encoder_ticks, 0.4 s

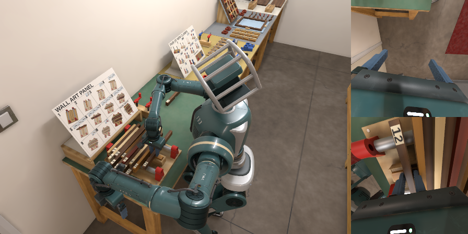R joints 91 4 -95 102 -90 85 23, 336 68 84, 0 0 -100, 97 -25 0, 23. L joints -2 118 3 104 118 -84 78, 370 448 230, 0 -1 -100, -90 43 0, 110. Torso joints 320. Base. Camera 54 796 1059, 17 -71 -68, -97 -23 1
3078,2093,970,3212,1020,3019,2306,23,2027,3389,2077,3231,3385,1094,2939,110,320,0,0,2048

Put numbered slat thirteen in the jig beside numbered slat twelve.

3114,2099,1011,3216,1065,3054,2303,23,2026,3389,2078,3231,3386,1094,2939,110,320,0,0,2048
